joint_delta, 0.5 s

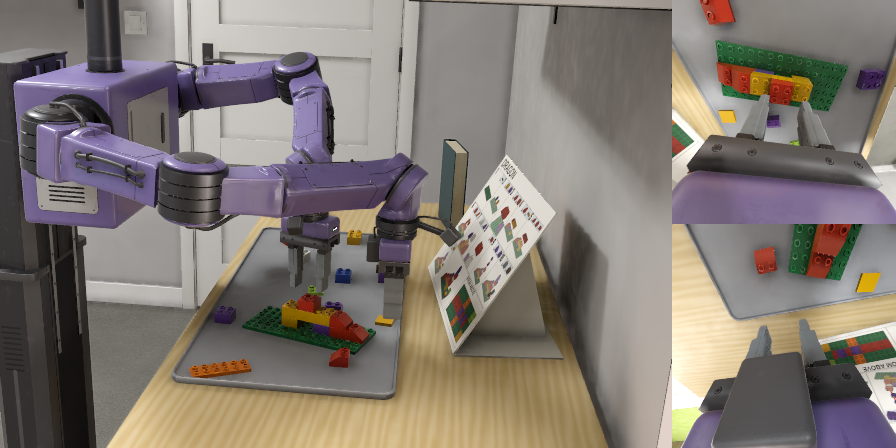R joints 85 31 90 72 -60 -104 -108, 602 -169 112, 0 1 -100, -5 100 1, 42. L joints 101 5 68 89 79 83 -51, 443 -64 98, 0 0 -100, -96 29 0, 42. Torso joints 702. Base. Camera 688 -1427 655, -14 94 -31, 99 15 3

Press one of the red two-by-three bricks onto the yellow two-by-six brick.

R500500500501500500500500 L584736464746486494419500 B500500500
